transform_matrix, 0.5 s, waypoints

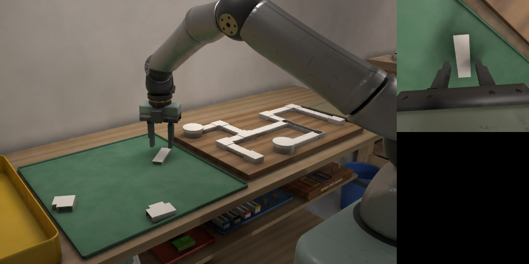R 673 104 51, 0 0 -100, -76 -65 0, 44. Camera -166 642 477, 72 -58 -37, -63 -78 1
matrix: 0.649 -0.761 -0.003 0.673 -0.761 -0.649 0.003 0.104 -0.004 0.000 -1.000 0.051; gripper: 0.044

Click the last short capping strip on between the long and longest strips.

matrix: 0.641 -0.767 0.003 0.673 -0.767 -0.641 -0.003 0.104 0.004 0.000 -1.000 0.018
